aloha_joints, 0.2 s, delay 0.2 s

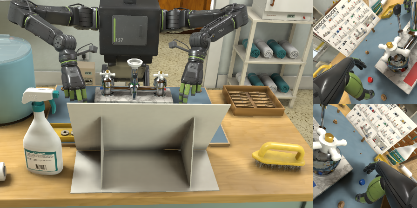R joints 114 49 -115 100 -97 49 -144, 555 -200 32, 0 0 -100, 94 34 0, 74, tips 15 4 125, 23 92 126, 6 93 126, -10 40 66, -22 39 59. L joints 119 50 -118 103 86 -49 36, 541 202 52, 0 -1 -100, -94 34 0, 72, tips 15 -5 124, 24 -90 125, 6 -94 125, -10 -40 66, -21 -39 60. Torso joints 281. Base. Camera 1774 -72 744, -86 11 -50, 9 99 7
[2.079, 0.879, -2.062, 1.798, 1.496, -0.856, 0.630, 0.75, 0.015, -0.005, 0.124, 0.024, -0.090, 0.125, 0.006, -0.094, 0.125, -0.010, -0.040, 0.066, -0.021, -0.039, 0.060, 1.987, 0.854, -2.016, 1.745, -1.692, 0.847, -2.508, 0.77, 0.015, 0.004, 0.125, 0.023, 0.092, 0.126, 0.006, 0.093, 0.126, -0.010, 0.040, 0.066, -0.022, 0.039, 0.059, 0.281, 0.000, 0.000, 0.000]

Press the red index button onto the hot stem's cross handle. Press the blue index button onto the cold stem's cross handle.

[2.035, 0.884, -2.074, 1.812, 1.436, -0.820, 0.664, 0.39, 0.015, -0.020, 0.124, 0.024, -0.074, 0.125, 0.006, -0.074, 0.125, -0.010, -0.040, 0.066, -0.022, -0.039, 0.060, 1.979, 0.854, -2.018, 1.747, -1.703, 0.840, -2.501, 0.43, 0.015, 0.021, 0.125, 0.023, 0.075, 0.126, 0.006, 0.075, 0.126, -0.010, 0.040, 0.066, -0.021, 0.039, 0.059, 0.281, 0.000, 0.000, 0.000]
